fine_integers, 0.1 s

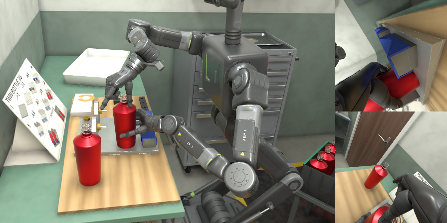R 480 132 228, 18 10 -98, 86 47 21, 72, tips 15 -12 123, 15 106 124, 6 44 74, -10 40 66, -22 39 59. L 451 75 97, 95 -13 -30, 14 99 3, 73, tips 16 0 125, 20 -92 128, 4 -83 126, -13 -88 122, -28 -95 107. Base. Camera 554 1194 762, -21 -86 -46, -98 21 5
48034,13181,22810,15347,26027,2706,7206,1501,-1225,12295,1518,10599,12356,644,4363,7411,-968,4008,6610,-2170,3885,5930,45148,7475,9708,1537,18706,-688,7255,1598,10,12473,2021,-9190,12788,371,-8301,12599,-1253,-8791,12198,-2757,-9464,10718,0,0,0

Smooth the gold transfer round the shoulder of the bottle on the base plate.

48147,13292,22282,15345,26031,2711,7236,1516,-1240,12326,1554,10640,12320,644,4371,7406,-974,4011,6619,-2153,3881,5930,45151,7493,9767,1527,18718,-710,5763,1298,-5490,11573,1941,-6514,12789,571,-6601,12099,-1254,-8591,12198,-2590,-9244,10825,2,-5,1
